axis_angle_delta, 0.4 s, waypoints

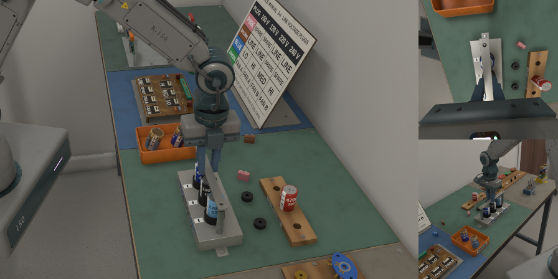R 541 63 966, 0 0 -100, 93 38 0, 17. Base. Camera 620 -697 1592, -8 80 -59, 99 14 4

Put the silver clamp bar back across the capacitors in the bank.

position: -0.1 0.0 -0.9; rotation: -0.05 -0.01 1.00 0.5; gripper: 1.0
base: 0.0 0.0 0.0
